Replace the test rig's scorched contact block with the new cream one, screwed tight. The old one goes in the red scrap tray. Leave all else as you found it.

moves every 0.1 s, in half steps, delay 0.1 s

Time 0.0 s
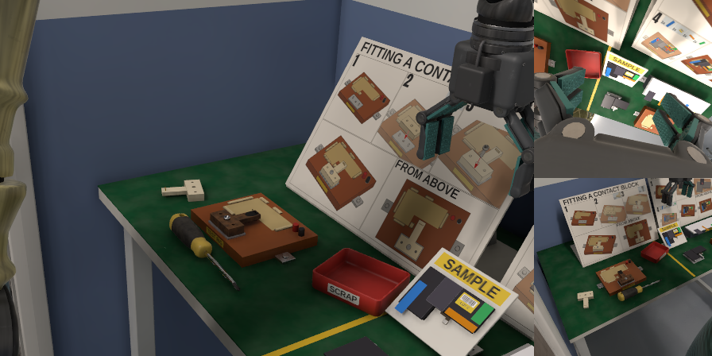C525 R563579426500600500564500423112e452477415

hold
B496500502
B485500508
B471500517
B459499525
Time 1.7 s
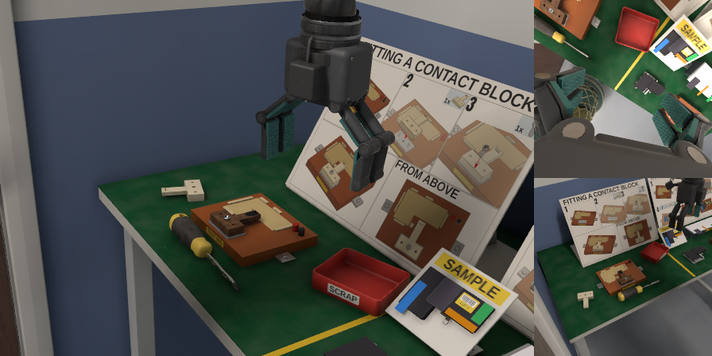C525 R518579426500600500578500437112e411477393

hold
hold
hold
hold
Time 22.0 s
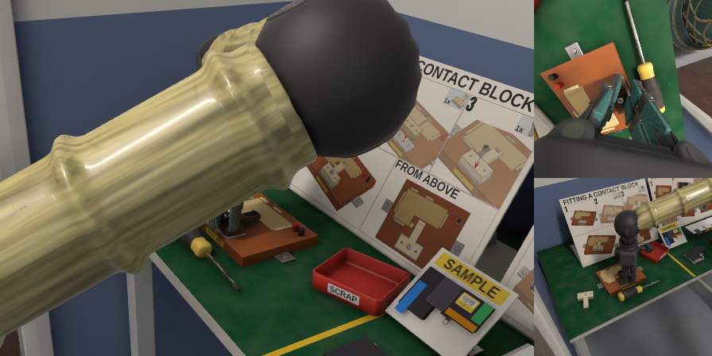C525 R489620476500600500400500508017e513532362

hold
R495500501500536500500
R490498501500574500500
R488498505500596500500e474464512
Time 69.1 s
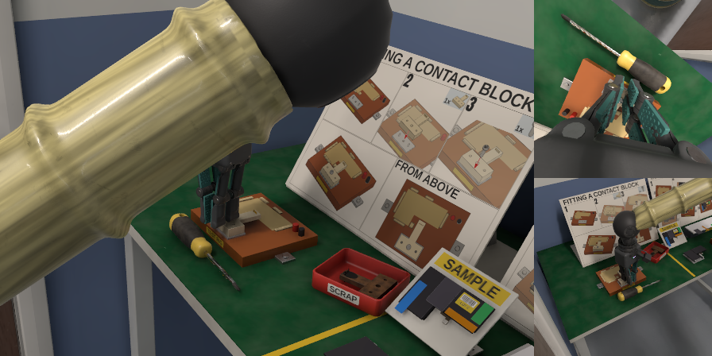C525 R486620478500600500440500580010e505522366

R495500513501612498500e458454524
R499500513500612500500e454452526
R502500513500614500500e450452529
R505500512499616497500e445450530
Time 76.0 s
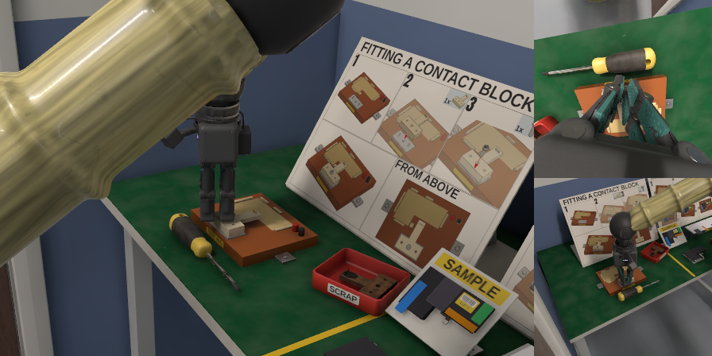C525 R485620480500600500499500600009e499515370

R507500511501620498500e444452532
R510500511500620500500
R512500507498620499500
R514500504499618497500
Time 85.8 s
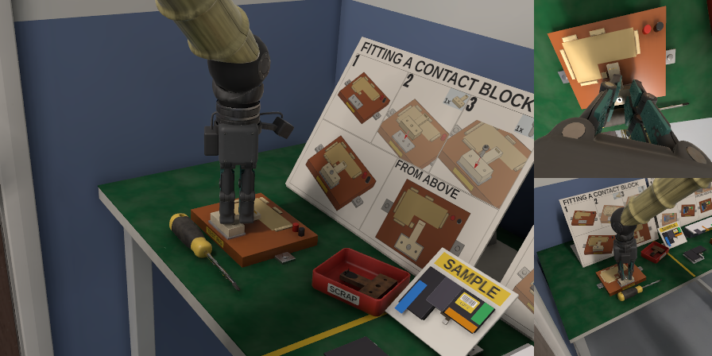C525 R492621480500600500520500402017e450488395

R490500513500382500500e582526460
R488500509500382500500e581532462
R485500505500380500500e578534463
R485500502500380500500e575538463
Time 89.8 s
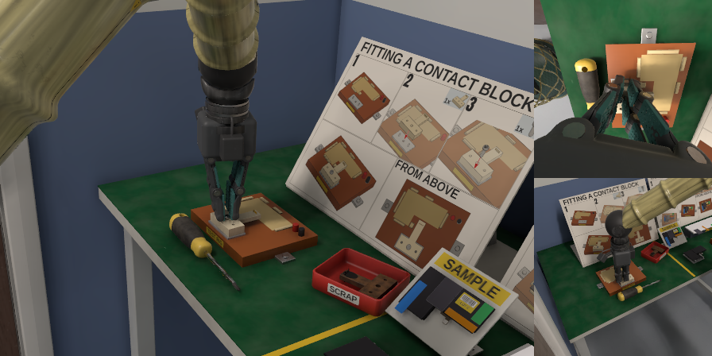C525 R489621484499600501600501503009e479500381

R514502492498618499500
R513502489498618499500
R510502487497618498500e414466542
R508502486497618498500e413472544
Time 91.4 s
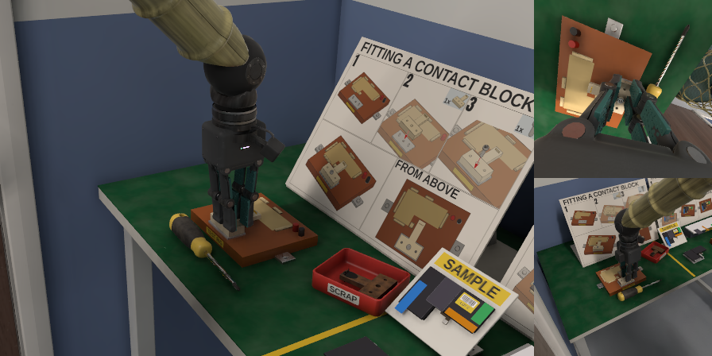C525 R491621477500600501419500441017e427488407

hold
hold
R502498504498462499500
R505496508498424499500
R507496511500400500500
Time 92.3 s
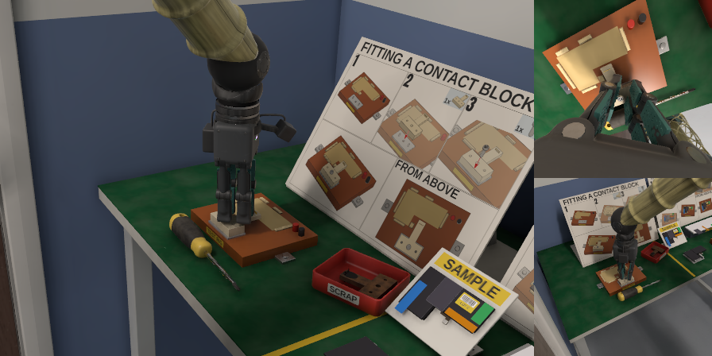C525 R492620480500600500509500400017e452489394

R492500514500382500500e588526457
R491500511500382500500
R488500509499380502500
R484500507499380502500
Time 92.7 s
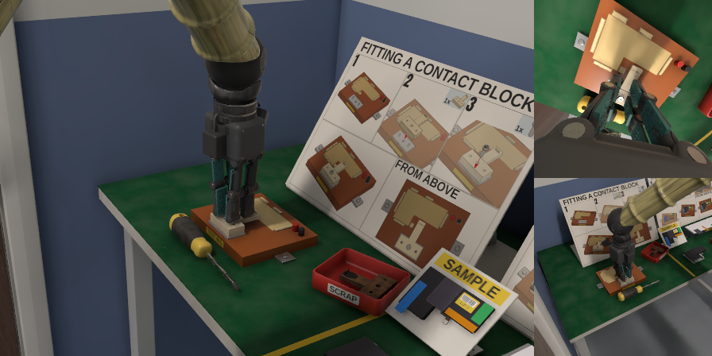C525 R491620483500600500576500435017e465493387

R485502502500382500500e574540465
R487500499500382500500e573542464
R486500496500382500500e569544466
R485500494500382500500e566546467
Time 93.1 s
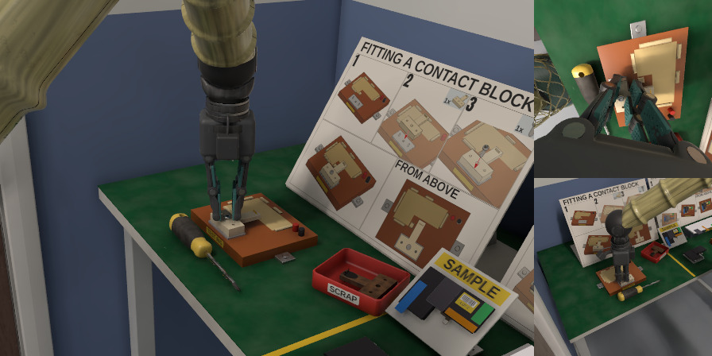C525 R488620483500600500598500519017e481501380

R486502492499382502500e562548470
R490502489499382502500e560550470
R494500487500382500500e555550470
R495500485500384500500e551548470
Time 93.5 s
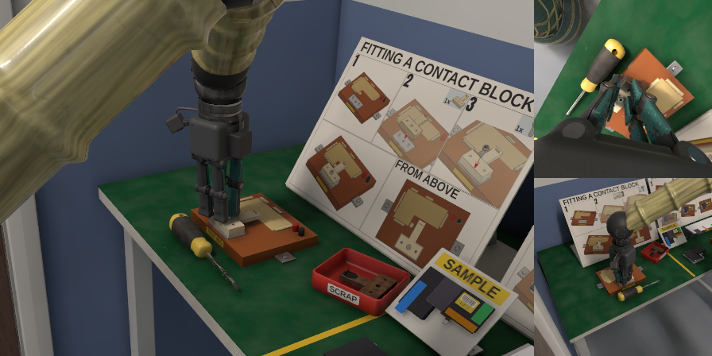C525 R485620481500600500537500593017e497514371

R499500486499386502500e546548474
R503502488499388502500e542548476
R504502489500390500500e539546477
R506500490500392500500e536544479
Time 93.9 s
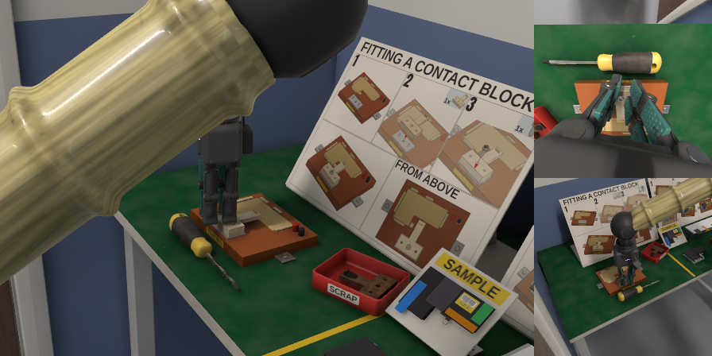C525 R486620479500600500464500593017e505521367

R508500491500392500500e534544483
R511502493499396502500e529542487
R512502495497404501500e524538491
R508502498500430500483
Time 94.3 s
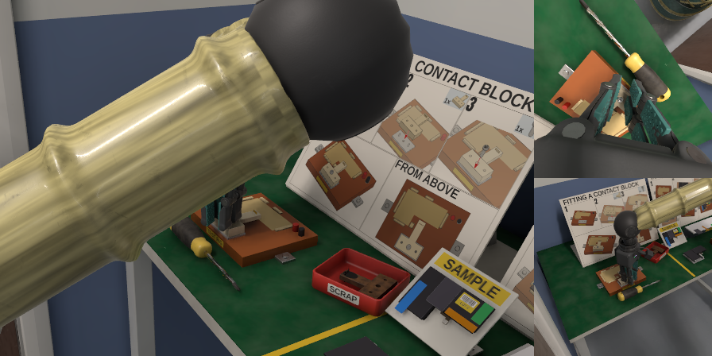C525 R488620476500600500408500539017e512531362

R503502499500466500500
hold
hold
hold
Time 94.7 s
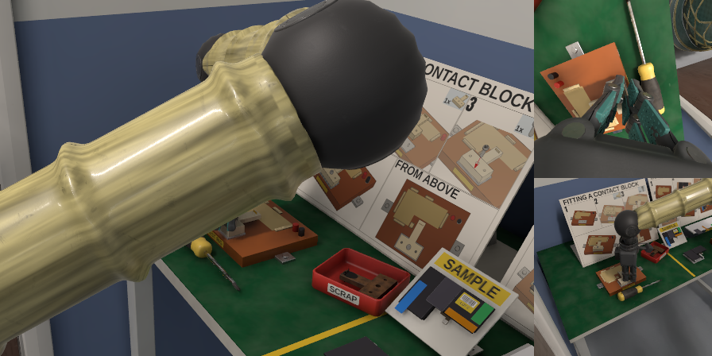C525 R489620476500600500400500507009e514534362

hold
R495500501500538500500
R489500503500576500500
R488500505500596500500e477466512
R489500507501604498500e475464515
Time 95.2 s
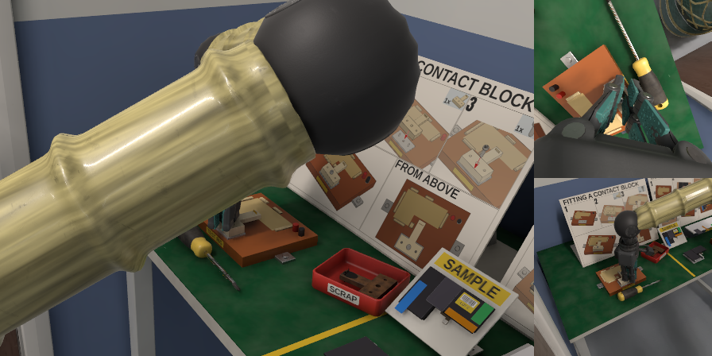C525 R488620476500600500406500534009e512531363

R489500510501608498500e470460519
R491500511500608500500e464456521
R495500513500610500500e461456523
R497500512500612500500e460454525
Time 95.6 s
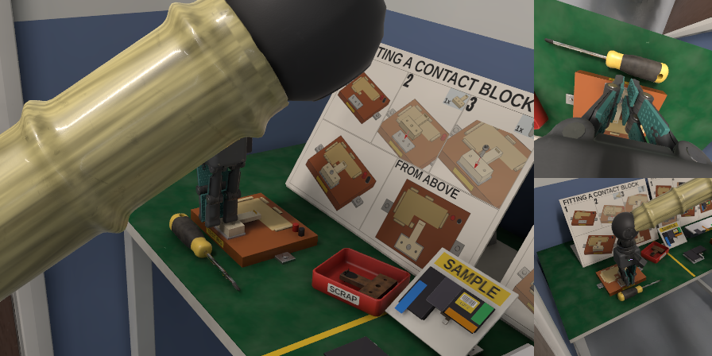C525 R485620478500600500458500591009e505523366

R501500514501614498500e456452527
R503500514501618498500e450452529
R506500513499620497500e445452530
R510500511498618499500
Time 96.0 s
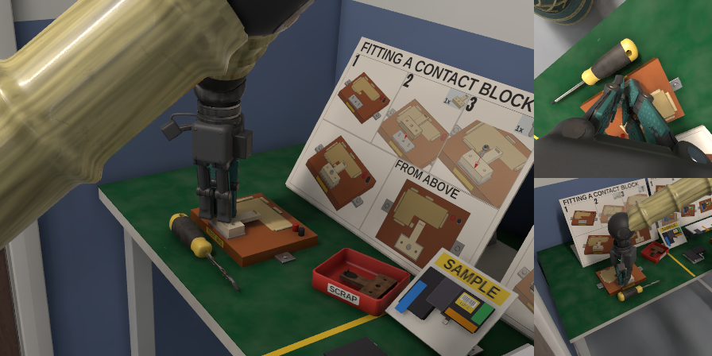C525 R485621482500600500541500591009e496513372

R512500507501618498500
R513500505499618497500
R513500501499620497500e431454534
R514500499499620497500
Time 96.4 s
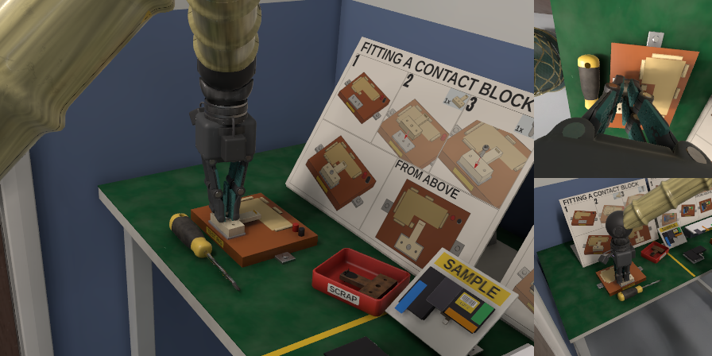C525 R488621484499600500599501514009e480501381

R513500494499618497500
R512500491498618499500
R509500489498618499500e419466538
R508500486498618499500e418470540
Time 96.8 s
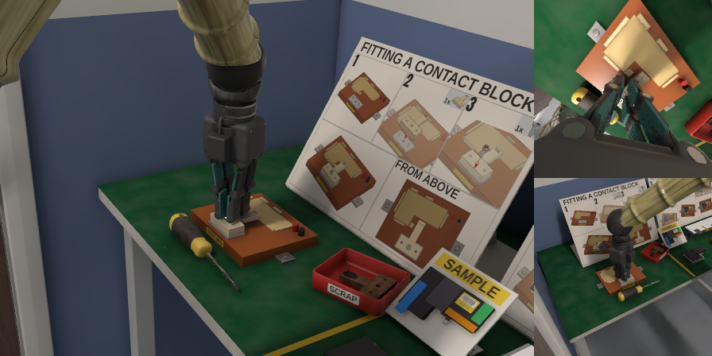C525 R491621483499600501580501440009e468494386

R505500484498618499500e412472543
R500500484498618499500e407476547
R498500485498618499500e405482551
R495500485498618499500e405490551
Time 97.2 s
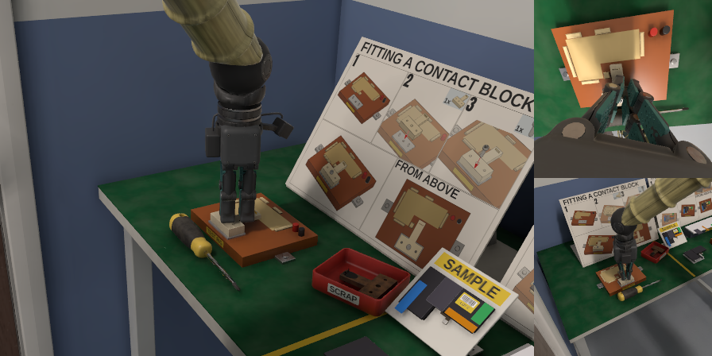C525 R493621480499600501504501400009e451488394

R492498486497612501500e410496549
R490498489497600501500e417502546
R492498493498572499510e440504534
R495498497498534499507e471502518
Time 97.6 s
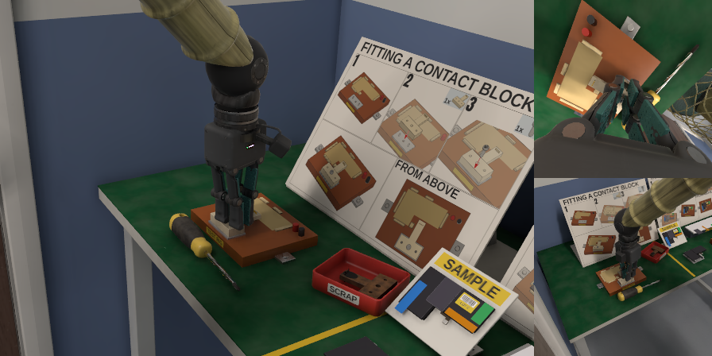C525 R492621477500600501429500430009e432487404

hold
hold
hold
hold
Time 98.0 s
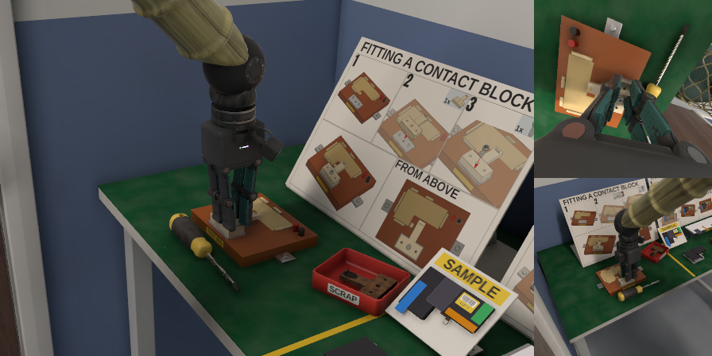C525 R491621477500600500419500441016e429487407

hold
R502498504500462500500
R507496509500424500500
R508496510500400500500
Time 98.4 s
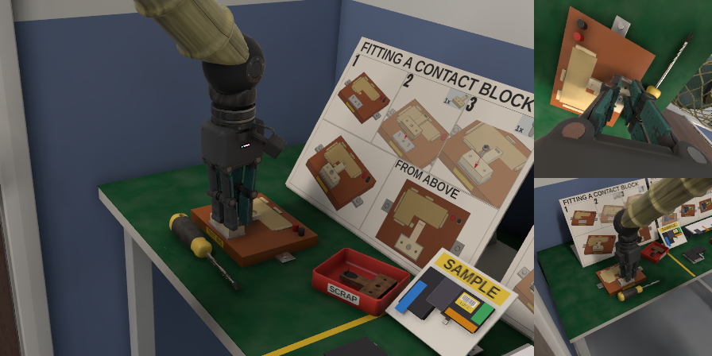C525 R491621477500600500432500427016e431487405

R506498513500388500500
R502498515500382500500
R501500514500382500500e594518451
R496500514500382500500e593524453
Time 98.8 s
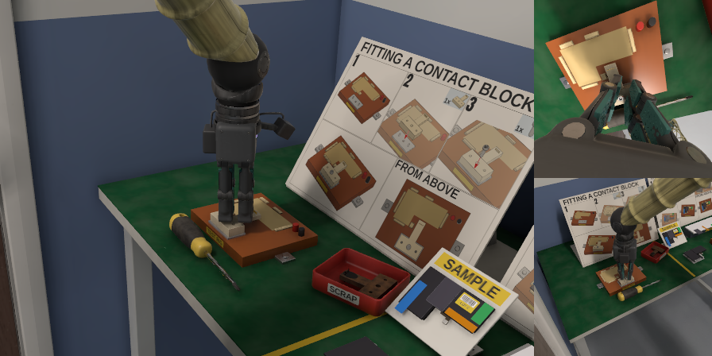C525 R492620481500600500520500402016e453489393

R495498513500382500500e587526459
R490500513500380500500e582530463
R488502509497380501500e579534465
R485502505499382502500e576538466
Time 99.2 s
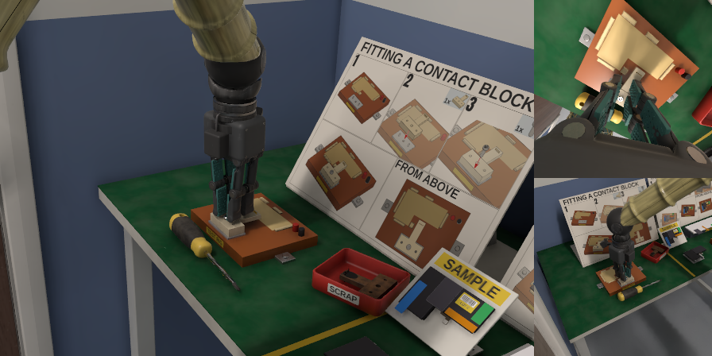C525 R491620483500600500589500454016e471495385

R485500502500382500500e573540464
R484500500500382500500e570542465
R485500498500382500500e566544467
R487500495499382502500e565546469
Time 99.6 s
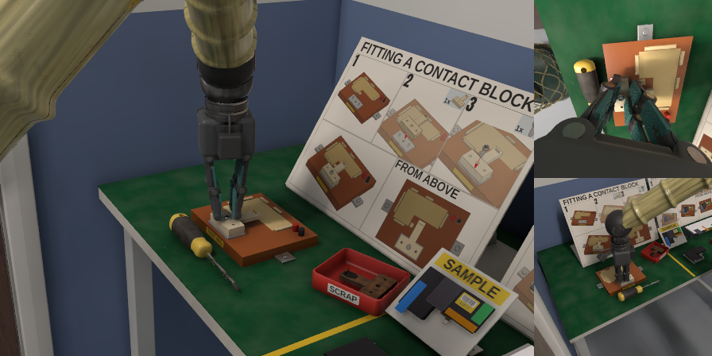C525 R488620483500600500595500530016e482502379

R487500490499382502500e561548468
R489502487500382500500e558550469
R491502488500382500500e555550470
R497500486499384502500e549548473
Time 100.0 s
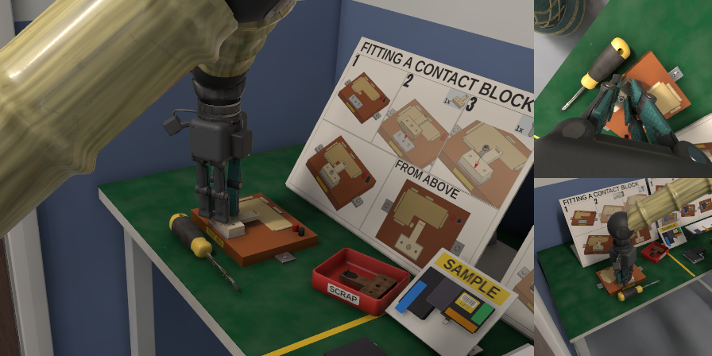C525 R485620481501600500537500593016e495512372

R499500486499386502500e545548475
R501500487499388502500e542548476
R504502489500390500500e538546479
R506504490500392500500e535544481
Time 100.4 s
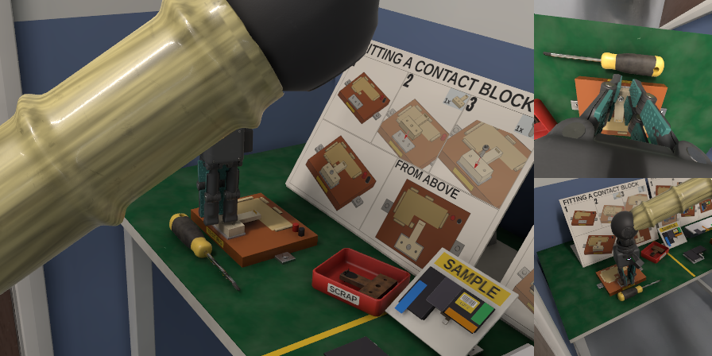C525 R486620478500600500455500589017e505522366

R508502491500392500500e531544483
R511502493499396502500e527542486
R512502495499404502500e523538488
R508502498500430500483e516526493
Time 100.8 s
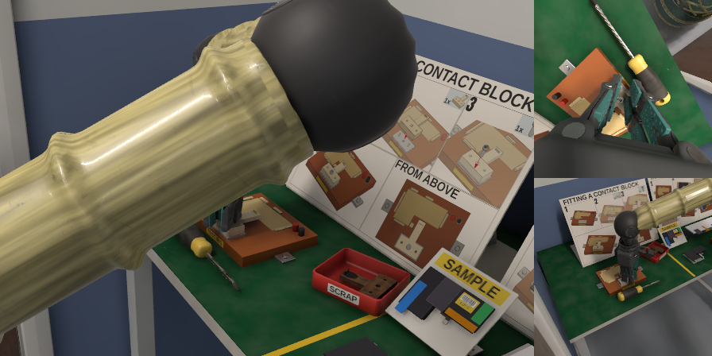C525 R488620476500600500405500531016e512532362

R503500499500466500500
hold
hold
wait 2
R495500501500536500500
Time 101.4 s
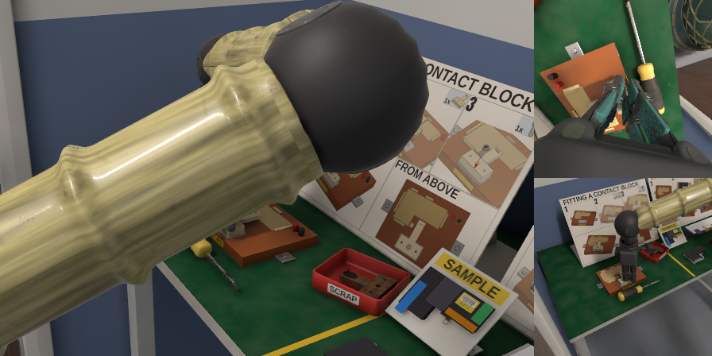C525 R489620476500600500400500508009e514535361

R492500502501572498500e483474509
R488500505499592497500
R489500507500602500500e475462515
R489500510500606500500e474462517
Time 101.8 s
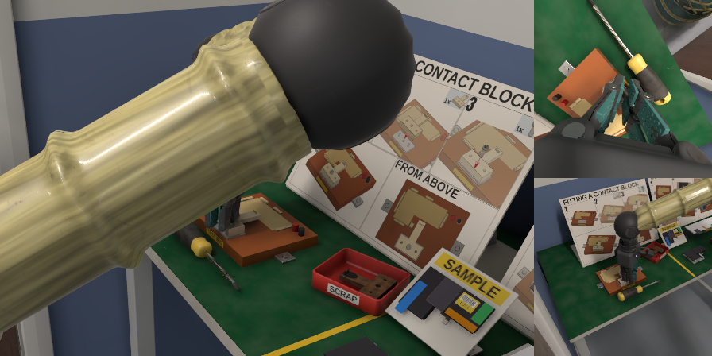C525 R487620477500600500413500549009e511530363

R493500512500606500500e470460519
R495500513500608500500e464456521
R497500512501612498500e459454522
R501500514501612498500e455454525
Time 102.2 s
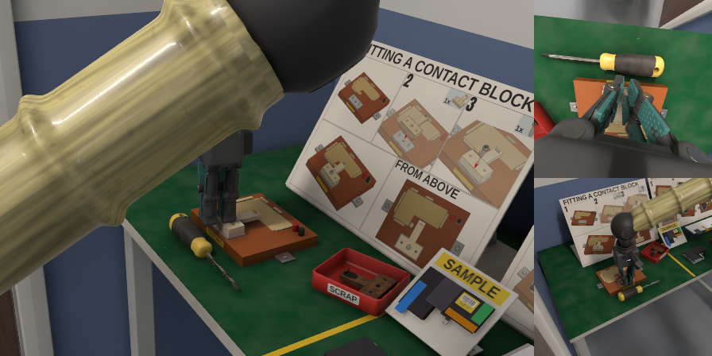C525 R485620479499600500475500597009e505521367

R503500514499612497500e453454528
R506500513499612497500
R508500510501612498500
R512500507501612498500e446454528
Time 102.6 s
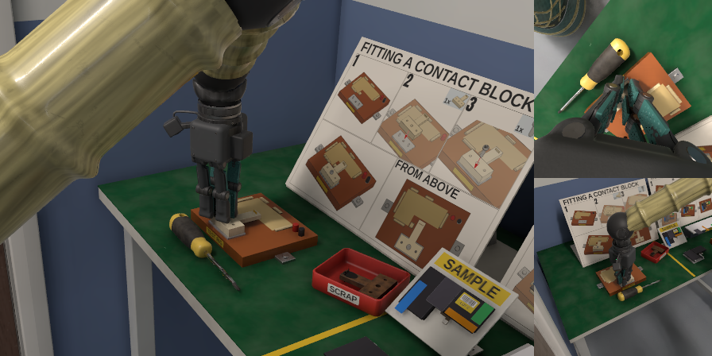C525 R486621482500600500555500583009e495512373

R513500505498612499500e443456529
R512500503498614499500e438456530
R514500499499612497500e432456532
R514500497499612497500e430458533
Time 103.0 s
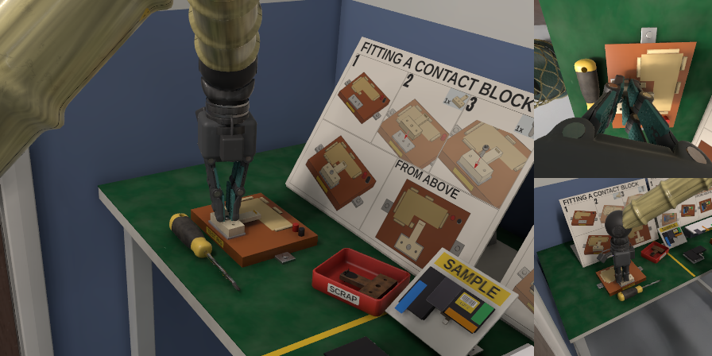C525 R488621484499600500599501514009e483503379

R513500494498612499500e428460534
R511500490498612499500e425462537
R509500489498612499500e422466537
R505500487498612499500e417470539
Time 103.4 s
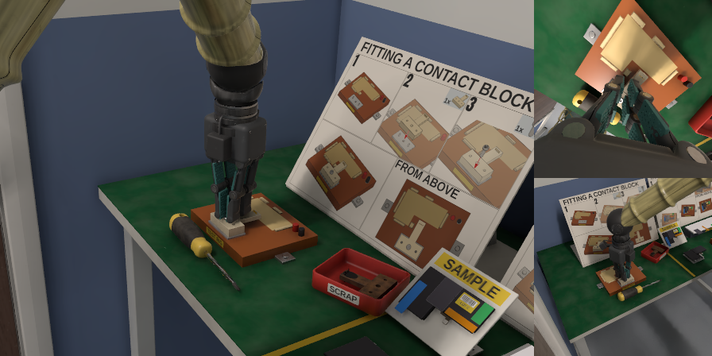C525 R491621483499600501576501435009e469494386

R504500486498610499500e415474541
R499500486498602499500e421478539
R498500487498588499510e429484537
R498500492498556499507e452492525
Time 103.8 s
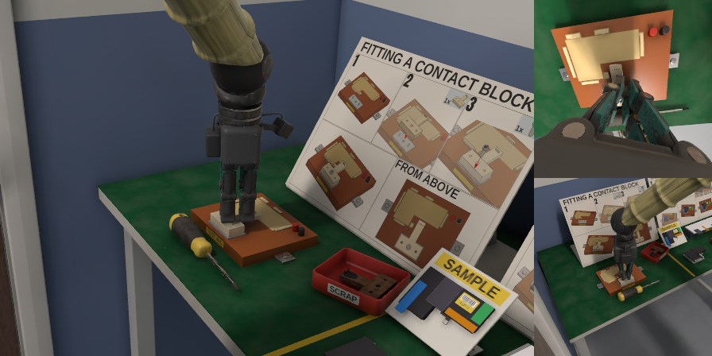C525 R493621480499600501505501400010e453489393

R498500496498522499500
hold
hold
hold
